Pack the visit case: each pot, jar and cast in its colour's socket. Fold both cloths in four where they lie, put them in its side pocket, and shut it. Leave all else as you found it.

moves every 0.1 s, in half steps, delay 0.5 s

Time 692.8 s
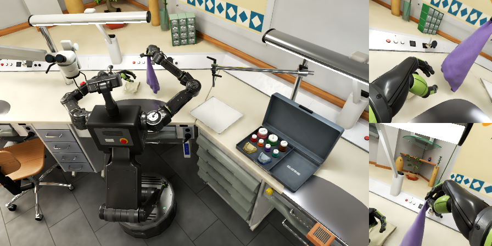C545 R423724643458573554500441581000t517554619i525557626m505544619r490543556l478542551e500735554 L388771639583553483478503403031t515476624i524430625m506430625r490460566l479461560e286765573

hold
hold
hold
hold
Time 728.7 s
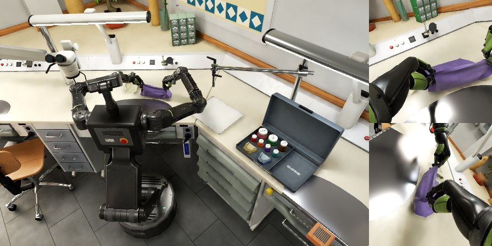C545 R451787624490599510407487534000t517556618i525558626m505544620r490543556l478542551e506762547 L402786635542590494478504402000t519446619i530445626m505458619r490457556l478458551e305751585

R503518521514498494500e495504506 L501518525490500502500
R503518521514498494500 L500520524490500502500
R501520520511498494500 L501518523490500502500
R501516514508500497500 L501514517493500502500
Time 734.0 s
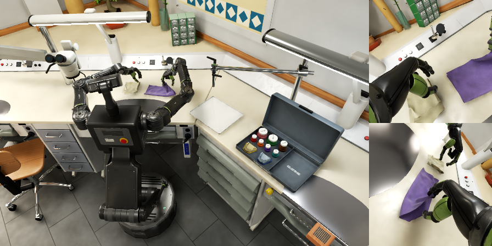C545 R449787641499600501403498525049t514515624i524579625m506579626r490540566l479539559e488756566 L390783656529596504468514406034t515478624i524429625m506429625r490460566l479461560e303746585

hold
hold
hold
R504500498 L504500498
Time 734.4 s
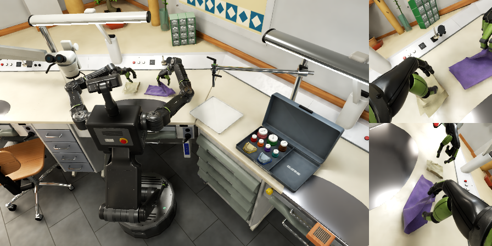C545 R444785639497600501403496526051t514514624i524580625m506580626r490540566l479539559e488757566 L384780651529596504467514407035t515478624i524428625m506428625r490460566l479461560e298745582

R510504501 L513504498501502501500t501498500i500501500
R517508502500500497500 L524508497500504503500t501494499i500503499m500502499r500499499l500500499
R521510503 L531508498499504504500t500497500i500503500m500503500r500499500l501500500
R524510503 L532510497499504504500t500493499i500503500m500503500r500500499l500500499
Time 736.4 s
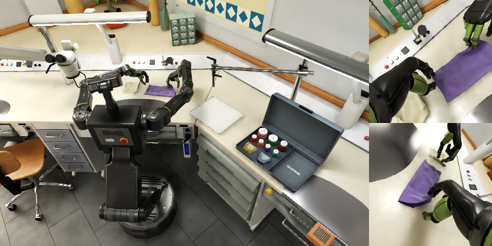C545 R462796644499600500403499526051t514514624i524580625m506580626r490540566l479539559e486757567 L409790651519598499455508411012t515466624i524438625m506439625r490460566l479461559e323747590

R507504498 L521512497499502501500t500503501i500499500m500499501r500500501l500500501
R500500497 L521514497t500496499i500502499m500502499r500500499l501500500
L521514497501502501500t500502500i500499500m500499500r500500501
L524512497500504503500t500496499i500501500m500502499r500500499
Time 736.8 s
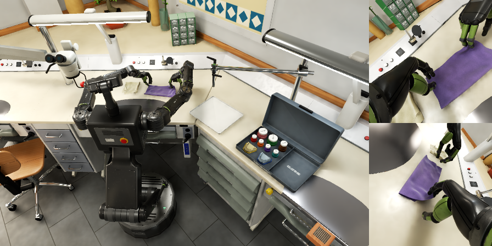C545 R467799645499600500403499526051t514514624i524580625m506580626r490540566l479539559e483757569 L414794651517599498453506412011t515465623i524439625m506439624r490460566l479461559e328749590

R498498496 L521512497t501492498i499504499m500504499r500500498l500500498
L518514498t502485495i499507498m499507497r500500497l500500497
L510514498500500500500t501487495i499507498m499506498r500500497
L504512498t499509503i501497502m500497502r500500502l500500502e516500501
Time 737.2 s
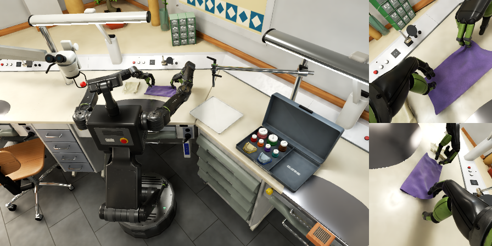C545 R468800646499600500403499526052t514514624i524580625m506580626r490540566l479539559e482757570 L419797651516599497452505412010t515464624i524440625m506440625r490460566l479461559e334751590

L499512499r500500502l500500502e510504501
L497512497r500500502e507510501
L497512497r500500501l500500501e507510501
L497508497
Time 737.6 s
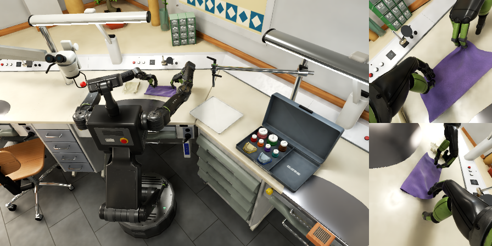C545 R469800646499600500403499526052t514514624i524580625m506580626r490540566l479539559e482757570 L424800651515599496451504413000t516455621i523444624m506445623r490460563l479461557e339752590

L498504496t500501500
hold
hold
hold
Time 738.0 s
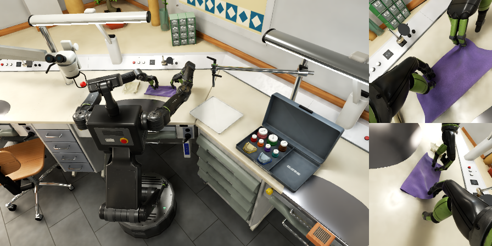C545 R469800646499600500403499526052t514514624i524580625m506580626r490540566l479539559e482756570 L424804651514599496450504413009t515465624i524441626m506441625r490460565l479461559e340753590

hold
hold
R497496495 L499498499
hold
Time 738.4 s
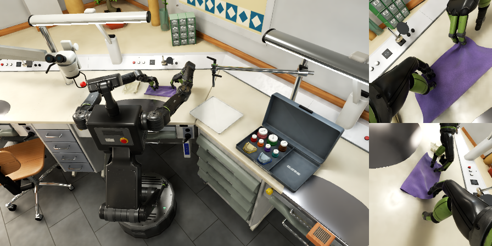C545 R469800646499600500403499526052t514514624i524580625m506580626r490540566l479539559e482756570 L424805650515599496450504413010t515466624i524441626m506441625r490460566l478461559e339754590

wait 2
L497498497
hold
L497500497
L497502497
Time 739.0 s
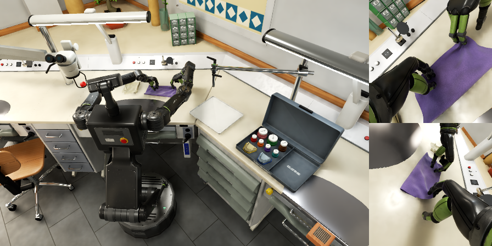C545 R469800646499600500403499526052t514514624i524580625m506580626r490540566l479539559e483757569 L424805651515599496450504413010t515466624i524441626m506441625r490460566l478461559e340754590

L497502497m500499500
R501498496 L497504497
R508498494
R512498492 Lm500499501
R515498492
R514498491
R512498492
R515500492 Lt499500500
R515498492
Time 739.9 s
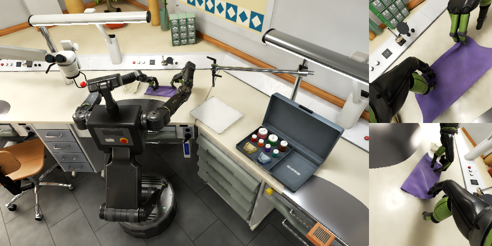C545 R470800645499600500403499526052t514514624i524580625m506580626r490540566l479539559e483756569 L424805651515599496450504413010t515466624i524441626m506440625r490460566l478461559e340754590

R515498492
R512498492
R509500492
Lm501498502
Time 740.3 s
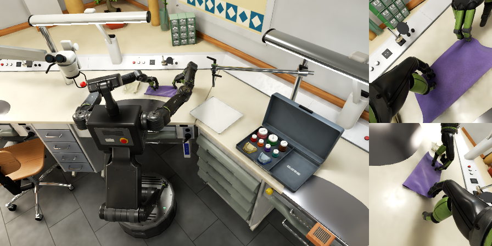C545 R473800644499600500403499526052t514514624i524580625m506580626r490540566l479539559e484756569 L424805651515599496450504413010t515466624i524441626m506441625r490460566l478461559e340754590

R498498496 Lt499501501
hold
hold
R494492497 L497498497t500501500m500497501
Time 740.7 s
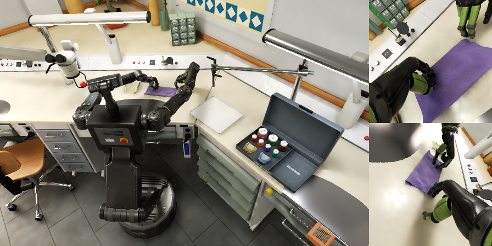C545 R477800643499600500403499526052t514514624i524580625m506580626r490540566l479539559e484756568 L424805651515599496450504413010t515466624i524441626m506441625r490460566l478461559e340754590

R493484496t501499500i500501500m500501500 L497490497
R488476495 L497478497
R487472494 L494466497i500499500m500499500
R483470492t500499500 L489462498m500501499
R478470494i500501500m500501500 L479462497501498499500t500504500i500495500m500497499
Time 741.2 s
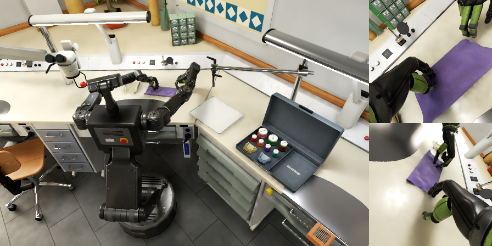C545 R477801643499600500403499526052t514514624i524580625m506580626r490540566l479539559e484756568 L424805651515599496451504413010t515466625i524441626m507441626r490460566l478461559e340754590

R466478496t500499500 L462460498501496496500
R449486497t500498500i500501500m500501500 L445458499501494493500t500504500i500496500m500496500e442480499
R443490498i500501500 L436458499501492490500t500505500i500495500m499495500
R443490498500500503500i500502500m500501500e499502499 L435458498501492490500
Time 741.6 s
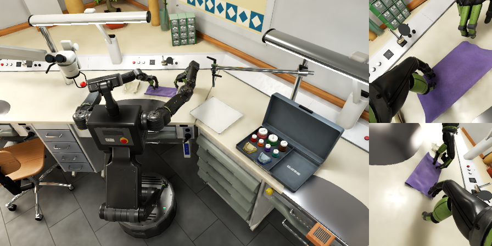C545 R476796643500600500403500526053t515513624i524581625m506581625r490540566l479539559e486755567 L424800651515599496450504413013t515467625i524440626m507438626r490460566l478461559e338751590

R443490498m500501500 L435462498502492491500t500507500i500493500m500494500
R446492497t500499500m500502500 L433468500501492493500t500504500i500496500m500497500
R446498497501500501500 L431474500503492494500t500507500i500493500m500494500
R445504499t500498500i500501500 L428478500503492494500t500504500i500497500m500496500
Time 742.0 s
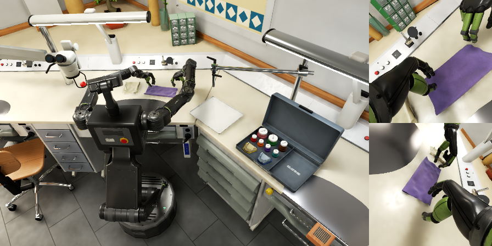C545 R468792643500600500403500526056t515511624i524582625m506582625r490540566l479539559e488756566 L415793651518598498454506412021t515471625i524435626m507435625r490460566l478461559e326747590

R445506499 L426480498503494494500t501507500i500493500m500493500e438496479
R443506500i500502500m500501500 L431480500503494494500t501504500i500497500m500496500e446492479
R445508499501500501500t500499500i500501500 L448484499501494496500t500505500i500495500m500495500e459500482
R449512497 L467492498e475506489
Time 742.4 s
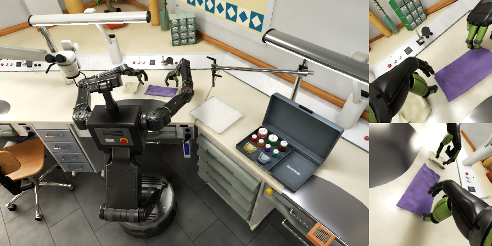C545 R456791643499600500403499526058t515510624i524584625m506584625r490540566l479539559e487757566 L401785651525597500460511409034t514477625i524428626m506429625r490460566l478461559e312746587

R462502501 L486490498e493496496
R477506498499500501500 L497500497500500500500
R490500496
hold
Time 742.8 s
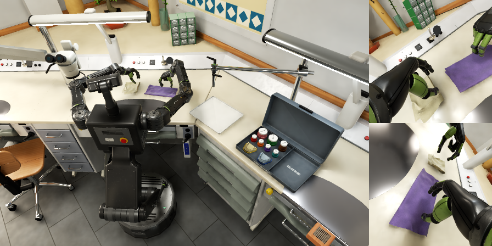C545 R444793643498600501403498526061t515509624i524585625m506585625r490540566l479539559e485760568 L387781652529596504465514407047t515484625i524422626m506422625r490460566l478461559e300745583

hold
hold
hold
hold
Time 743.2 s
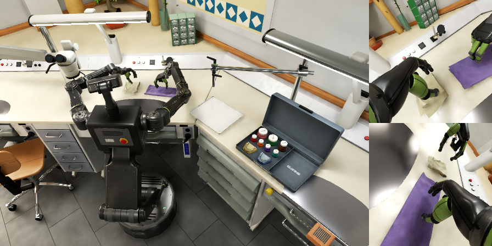C545 R437795643497600500403497526061t515509624i524585625m506585625r490540566l479539559e483761569 L384781651529596504466514407052t515486625i524420626m506420625r490460566l478461559e298745582

hold
R501498499 L501498499
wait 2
L500498497
hold
R499504499
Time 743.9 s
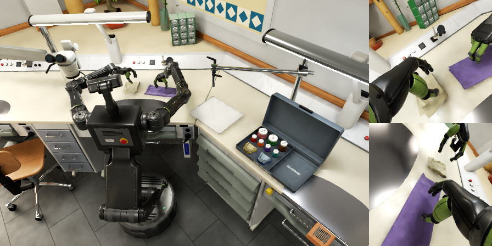C545 R437795643497600500403497526062t515509624i524585625m506585625r490540566l479539559e483761569 L384780652529596504466514407052t515486625i524420626m506419625r490460566l478461559e299745582

R494516500500498500500
R492526500
R492528500500498500500
R494524500
R497516497
R500512497
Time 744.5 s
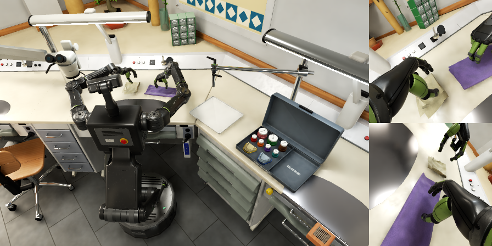C545 R437796643497600500403497525062t515509624i524585625m506585625r490540566l479539559e482761569 L384781651529596504466514407052t515486625i524420626m506419625r490460566l478461559e299745582

R500510497e497498500
R500510497 L500498497
R500510497
R500512497
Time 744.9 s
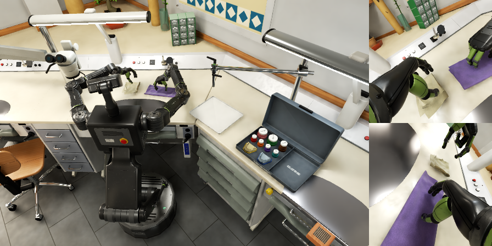C545 R435802644497600500403497524062t515509624i524585625m506585625r490540566l479539559e481764570 L384781652529596504466514407052t515486625i524420626m506419625r490460566l478461559e299745582

hold
hold
hold
hold
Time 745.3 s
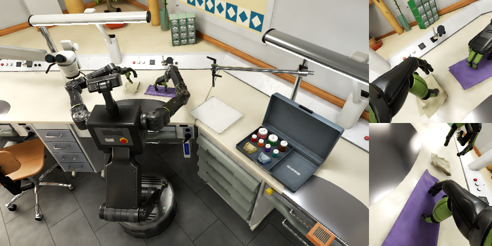C545 R435804644497600500403497525062t515508624i524585625m506585625r490540566l479539559e481764569 L384781651529596504466514407052t515486625i524420626m506419625r490460566l478461559e299744582

Rt500504500i500498500m500498500
Rt500508500i499496500m500496499r500501498l500501499
Rt500513499i499494500m500494499r500500497l501500497
R500504497t500511500r500500497l501501497
Rt501510500i500495500m500496500r500500497
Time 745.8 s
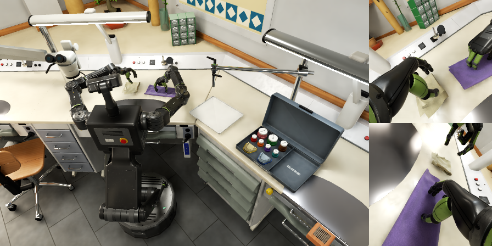C545 R435804644498600500403498525062t515508624i524585625m506585625r490540566l479539559e480764569 L384781651529596504466514407052t515486625i524420626m506419625r490460566l478461559e299745582

Rt501505500i500496500m500497500r500500497l501500498
Rt500503500r500500498l500500499
Rt500498500i500501500m500501500r500500501l500500501
Rt500495500i501504500m500503501r500501504l500500504
Rt500494500m500503501r500500504l500499504
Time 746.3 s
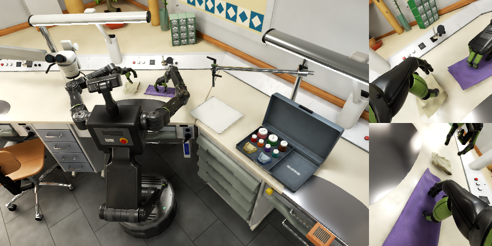C545 R435804644498600500403498525046t515518624i523578625m506579624r490540563l479540556e481764569 L384781651529596504466514407052t515486625i524420626m506419625r490460566l478461559e299745582

Rt500493500l500500502
Rt500493501i500501500m500501500r500500501l500500501
Rt500494501r500500501
Rt500495501
Rt500499500i500499500m500499500
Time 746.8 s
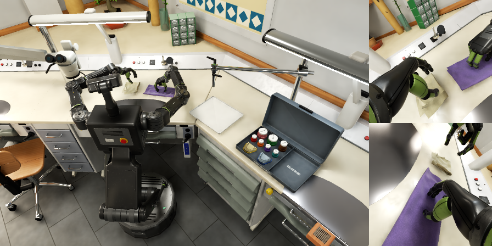C545 R435805644497600500403497525045t515518624i524579625m506579625r490540564l479539558e480764569 L384781651529596504466514407052t515486625i524420626m506419625r490460566l478461559e299745582

Rt501504500i500498500m500498500
Rt501509499i499496500m500496499r500500498l500500498
Rt501515498i499494499m500494498r500500497l501500497
Rt501520497i499491499m500491498r500500497
Rt501513498r500500497l501501497
Rt500491502i501502501m500502502r500500502l500500502
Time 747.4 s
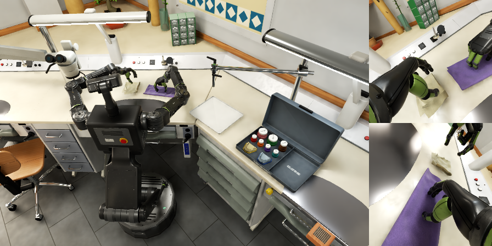C545 R435804644498600500403497525050t515514624i524579625m506579625r490540566l479539560e480764569 L384781651529596504466514407052t515486625i524420626m506419625r490460566l478461559e299745582

Rt499483503i501505501m500505502r500500502
Rt499482502i501506501
Rt499485501i500502500r500500502l500500502
R501498499l500500501
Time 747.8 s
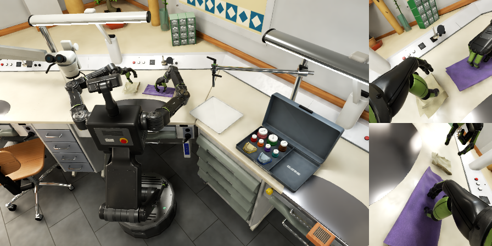C545 R435805644497600500403497525023t516532622i523571624m506570623r490540563l479540556e481764569 L384781652529596504466514407052t515486625i524420626m506419625r490460566l478461559e299745582

Rt500493501i500499500
hold
Rt500500501
Rt500502500
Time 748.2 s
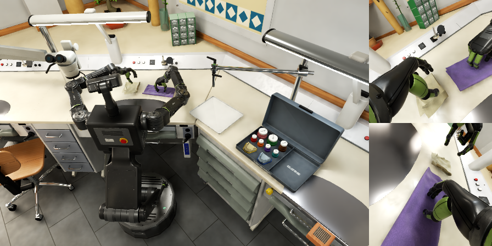C545 R435804644497600500403497524044t515517624i524576625m506575625r490540565l479539559e481764569 L384781651529596504466514407052t515486625i524420626m506419625r490460566l478461559e299745582

Rt501500500i500503500m500503500
R500494497501500499500t501500500
R499488499t501498500i500505500m500505500
R496486499500500497500t500499500
R493492499500498497500t500498499i500505500m500505500
R492496500t500499499i500503500m500503500
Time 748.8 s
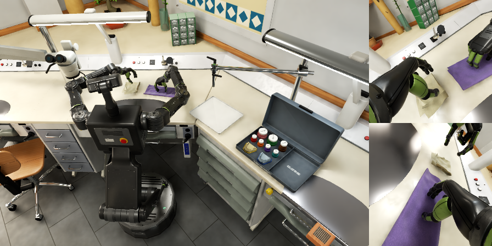C545 R435804644497600500403497525049t514512625i524576625m506576625r490540566l479539560e480764570 L384781651529596504466514407052t515486625i524420626m506419625r490460566l478461559e299745582

R493498502500500497500t500497500i500504500m500504500
R493498502i500503500m500503500
R493498502
R494500500
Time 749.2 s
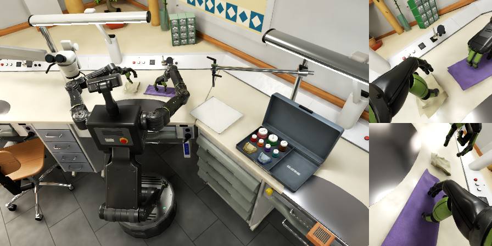C545 R434803644499600500403499524055t515511625i524581625m506581625r490540566l479539560e480763570 L384781651529596504466514407052t515486625i524420626m506419625r490460566l478461559e299744582

R497506497
R500510497
R500510497
R500506497
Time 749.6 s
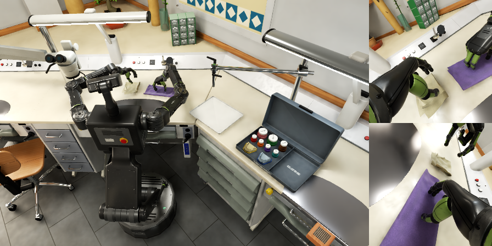C545 R433803645501600500403501524062t515508625i524585625m506585625r490540566l479539560e478763571 L384781651529596504466514407052t515486625i524420626m506419625r490460566l478461559e299744582

hold
hold
Rt500502500i500498500m500499500
R501504496500500500500t501512499i499494500m500494500r500500498l500500498
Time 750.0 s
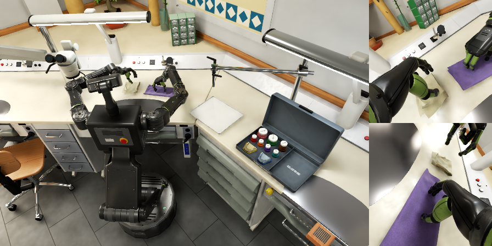C545 R433805645500600500403500524062t515508625i524585625m506585625r490540566l479539560e478763571 L384781651529596504466514407052t515486625i524420626m506419625r490460566l478461559e299744582

Rt501526496i499487499m500488498r500500497
Rt502536492i499481497m500482496r500500497l501500497
Rt502523495i499485498m500486497r500500497
R501502499500500500500t500506499i500491499m500492500r500500497l501501497
Rt499496502l500500498
Rt499491503i501502501m500502502r499500500l501500500
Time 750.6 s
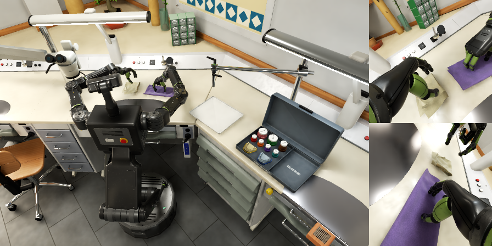C545 R433805645500600501403500524053t515514624i523582625m506582625r490540565l478539559e478764571 L384781651529596504466514407052t515486625i524420626m506419625r490460566l478461559e299745582

Rt499483504i501509502m500509502r500500502l500500502
Rt499480503i501514502m500513502r500499503l500500503
Rt499482502i501513502m500512502r500500502l500500503
Rt500486501i500510501m500507501r500500502
